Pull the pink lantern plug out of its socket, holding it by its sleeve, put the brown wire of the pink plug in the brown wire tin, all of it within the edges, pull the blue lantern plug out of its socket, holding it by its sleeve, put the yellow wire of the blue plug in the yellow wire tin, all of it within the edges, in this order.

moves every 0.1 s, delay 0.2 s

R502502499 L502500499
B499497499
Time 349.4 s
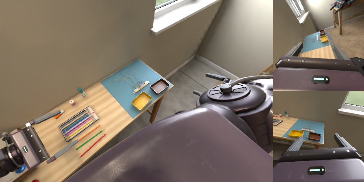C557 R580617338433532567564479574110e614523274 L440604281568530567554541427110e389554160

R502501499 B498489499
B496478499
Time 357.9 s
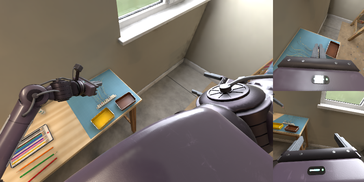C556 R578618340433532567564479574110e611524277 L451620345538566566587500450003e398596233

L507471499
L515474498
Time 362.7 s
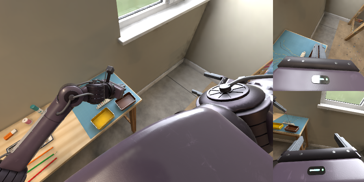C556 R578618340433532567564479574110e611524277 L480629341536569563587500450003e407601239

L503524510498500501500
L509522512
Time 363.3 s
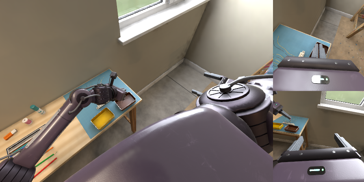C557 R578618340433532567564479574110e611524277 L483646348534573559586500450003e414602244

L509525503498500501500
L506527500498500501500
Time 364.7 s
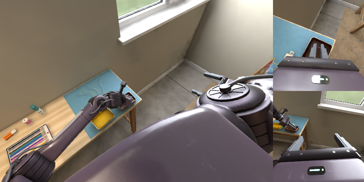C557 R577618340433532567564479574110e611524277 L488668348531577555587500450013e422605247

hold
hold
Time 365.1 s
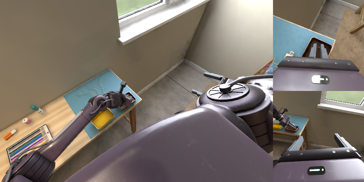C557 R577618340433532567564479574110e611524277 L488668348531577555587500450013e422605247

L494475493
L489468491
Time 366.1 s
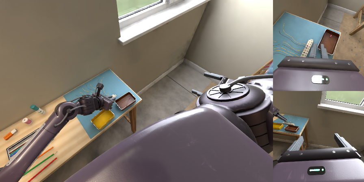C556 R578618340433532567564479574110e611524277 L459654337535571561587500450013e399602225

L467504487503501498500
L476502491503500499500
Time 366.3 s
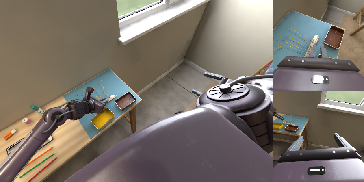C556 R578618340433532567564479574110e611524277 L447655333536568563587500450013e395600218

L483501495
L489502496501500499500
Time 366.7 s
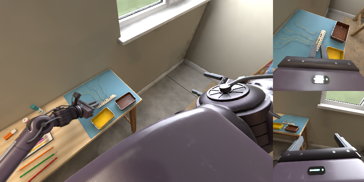C556 R578618341433532567564479574110e611524277 L439655331538566565587500450013e393598213

hold
hold
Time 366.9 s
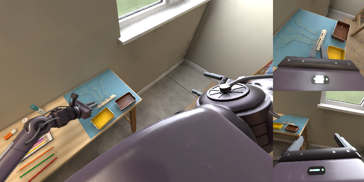C556 R578618341433532567564479574110e611524277 L438656330538565565587500450013e392598212

hold
hold
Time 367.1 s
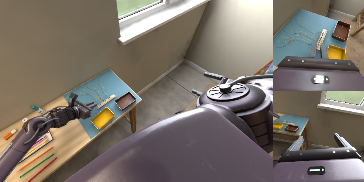C556 R578618341433532567564479574110e611524277 L437656330538565565587500450013e392598212

hold
hold
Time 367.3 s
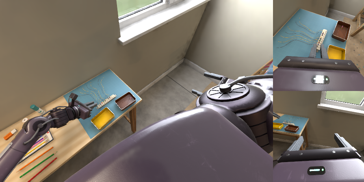C556 R578618341433532567564479574110e611524277 L437656330538566565587500450013e392598212

hold
hold
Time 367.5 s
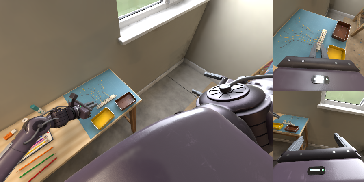C556 R578618341433532567564479574110e611524277 L437656330538566565587500450013e392598212

hold
hold
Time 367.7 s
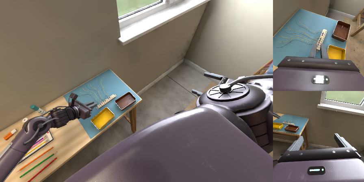C556 R578618341433532567564479574110e611524277 L437656330538566565587500450013e392598213

hold
hold
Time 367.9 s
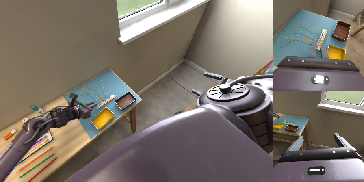C556 R578618341433532567564479574110e611524277 L437656330538566565587500450013e392598212

hold
hold
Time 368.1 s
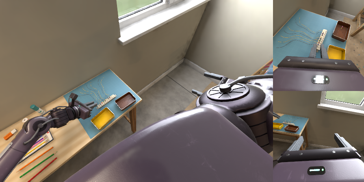C556 R578618341433532567564479574110e611524277 L437656330538566565587500450013e392598212

hold
hold
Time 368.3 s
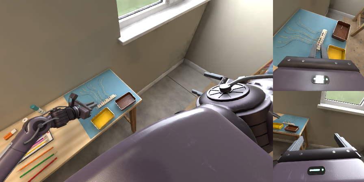C556 R578618341433532567564479574110e611524277 L437656330538566565587500450013e392598212

hold
hold
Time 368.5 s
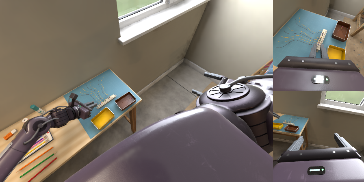C556 R578618341433532567564479574110e611524277 L437656330538566565587500450013e392598212

hold
hold
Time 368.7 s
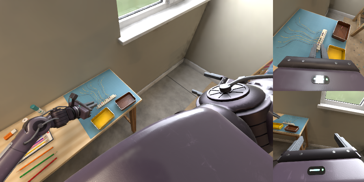C556 R578618341433532567564479574110e611524277 L437656330538566565587500450013e392598212

hold
hold
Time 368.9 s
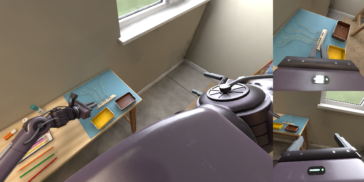C556 R578618341433532567564479574110e611524277 L437656330538566565587500450013e392598212

hold
hold
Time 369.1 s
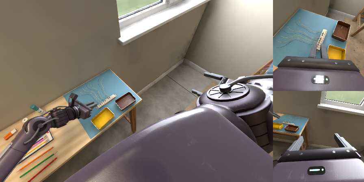C556 R578618341433532567564479574110e611524277 L437656330538566565587500450013e392598212

hold
hold
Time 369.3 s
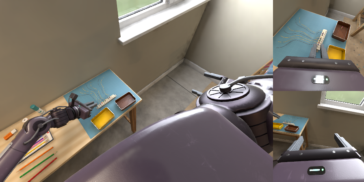C556 R578618341433532567564479574110e611524277 L437656330538566565587500450013e392598212

hold
hold
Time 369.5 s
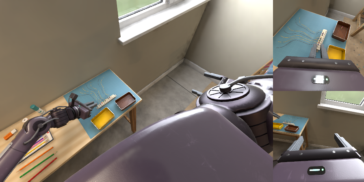C556 R578618341433532567564479574110e611524277 L437656330538566565587500450013e392598212

L503505503
L506510509
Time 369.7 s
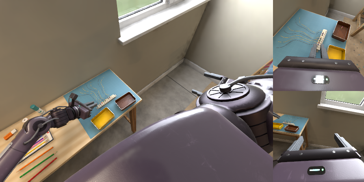C556 R578618341433532567564479574110e611524277 L437656330538566565587500450013e392598212

L509514513
L509517515
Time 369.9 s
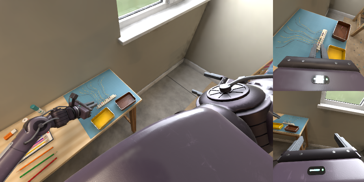C556 R578618341433532567564479574110e611524277 L439658332538566565587500450013e394599215

L506517511
L503515505
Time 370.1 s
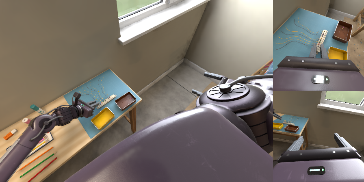C556 R578618341433532567564479574110e611524277 L441661336538566565587500450013e396601219

L501511501
L501508499
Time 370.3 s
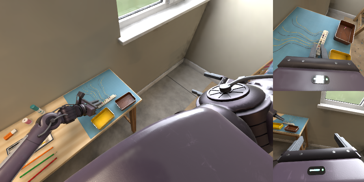C557 R578618340433532567564479574110e611524277 L442664337538566565587500450013e397602220

L500506499
L500505499
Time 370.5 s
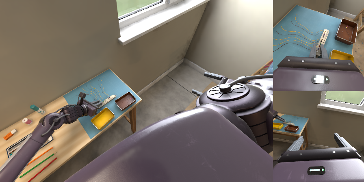C556 R578618340433532567564479574110e611524277 L442666338538565565587500450013e398602221

hold
hold
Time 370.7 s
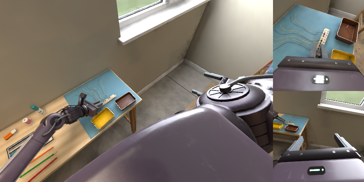C556 R578618340433532567564479574110e611524277 L442667338538566565587500450013e398603221

L500501499500500500487
hold
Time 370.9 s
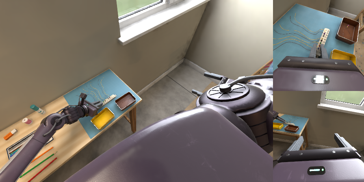C556 R578618340433532567564479574110e611524277 L442667338538566565587500450013e398603221

hold
hold
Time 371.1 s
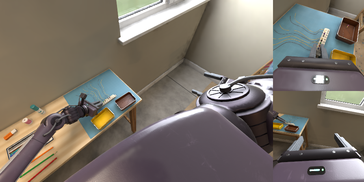C556 R578618341433532567564479574110e611524277 L442668338538566565587500450013e399603221

hold
hold
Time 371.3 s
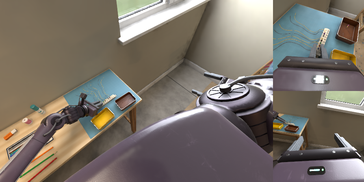C556 R578618341433532567564479574110e611524277 L442668338538566565587500450004e399603221

L500500499
L500495499
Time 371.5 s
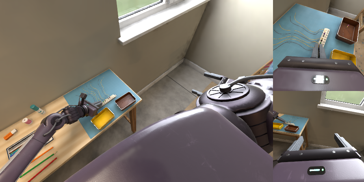C556 R578618341433532567564479574110e611524277 L442668338538566565587500450003e399603221

L500489498
L500480498
L500473498
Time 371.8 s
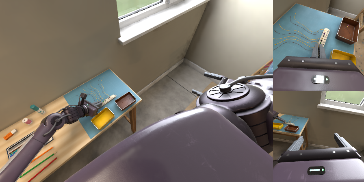C557 R578618340433532567564479574110e611524276 L442666337538566565587500450003e398602221

L500465499
L499457499
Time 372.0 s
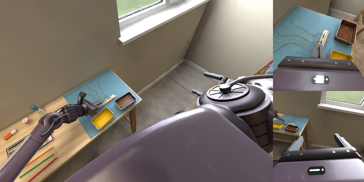C556 R578618340433532567564479574110e611524277 L442660337538565566587500450003e396600220

L500452500e491488502
L500451499
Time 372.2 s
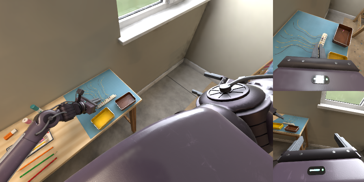C556 R578618341433532567564479574110e611524277 L442650338538565566587500450003e394598220

L500451499
L500453498
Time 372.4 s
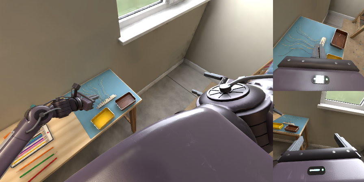C556 R578618341433532567564479574110e611524277 L442639338538566566587500450003e392595220

L500459498
L500466499
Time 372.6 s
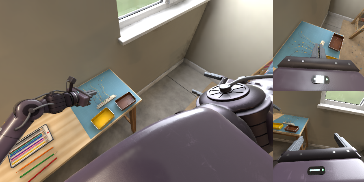C556 R578618341433532567564479574110e611524277 L442631338538566566587500450003e390591222

L500470499
L501471497
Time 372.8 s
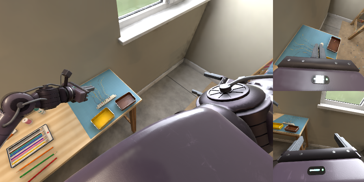C556 R578618341433532567564479574110e611524277 L442622337538566565587500450003e388589224

L503472493
L505474488
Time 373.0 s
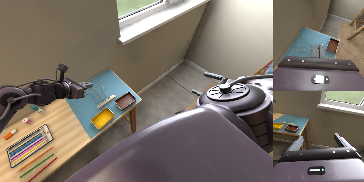C556 R578618340433532567564479574110e611524277 L442614337538566565587500450003e388586225

L509480482
L512487477
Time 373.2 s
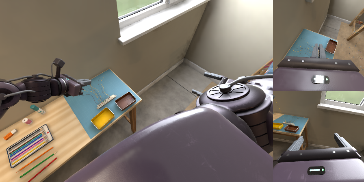C556 R578618340433532567564479574110e611524277 L443607335538566565587500450003e387584225

L513495474
L513501473
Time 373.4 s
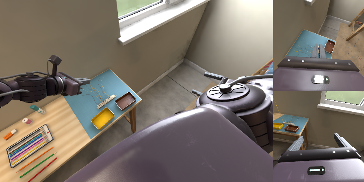C556 R578618340433532567564479574110e611524277 L446604330538566565587500450003e386583223

L513503475
L511504478
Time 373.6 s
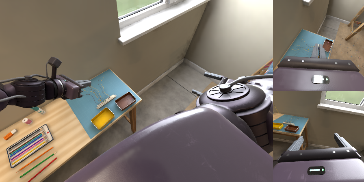C556 R578618340433532567564479574110e611524277 L448604326538566566587500450003e385584220

L508503483
L505503488
